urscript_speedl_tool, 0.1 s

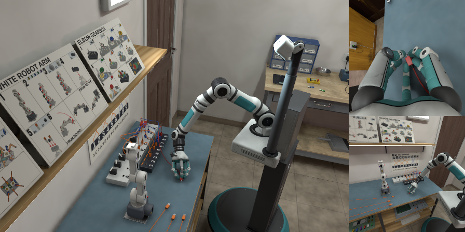R 102 1263 1341, 10 62 -78, -8 78 62, 24, tips 0 -18 147, 19 -6 147, 14 15 148, -14 16 147, -19 -6 147. Base. Camera 1289, 3 53 85, 100 -5 0

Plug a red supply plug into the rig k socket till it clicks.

speedl(in_tool([-0.002, 0.014, -0.001, 0.00, 0.00, 0.00]), a=5)
rq_move(222)
set_thumb([0.000, 0.012, -0.006])
set_index([-0.030, 0.009, -0.010])
set_middle([-0.019, -0.022, -0.011])
set_ring([0.013, -0.025, -0.012])
set_little([0.025, 0.011, -0.010])
set_base([0.000, 0.000, 0.00])
